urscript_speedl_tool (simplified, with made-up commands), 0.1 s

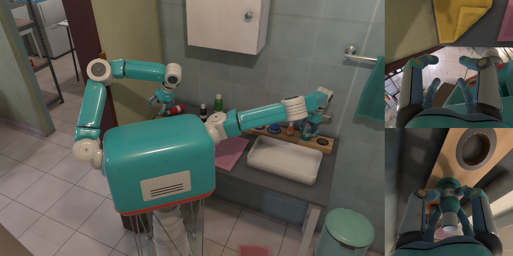R 552 953 1238, -20 98 -5, -65 -17 -74, 29, tips 0 -22 123, 24 0 122, 0 20 122, -19 0 122. L -178 745 1190, -38 89 25, 91 31 26, 56, tips 0 34 123, 35 0 123, 0 -35 123, -35 0 123. Base. Camera 1020, -2 59 81, 100 3 0

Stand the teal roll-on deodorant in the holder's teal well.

right: speedl(in_tool([0.003, -0.005, 0.040, 0.00, 0.00, 0.00]), a=5)
right: rq_move(226)
right: set_thumb([0.000, 0.000, 0.000])
right: set_index([0.000, 0.000, 0.000])
right: set_middle([0.000, 0.000, 0.000])
right: set_ring([0.000, 0.000, 0.000])
left: speedl(in_tool([0.000, 0.000, 0.000, 0.00, 0.00, 0.00]), a=5)
left: rq_move(142)
left: set_thumb([0.000, 0.000, 0.000])
left: set_index([0.000, 0.000, 0.000])
left: set_middle([0.000, 0.000, 0.000])
left: set_ring([0.000, 0.000, 0.000])
set_base([0.000, 0.000, 0.00])
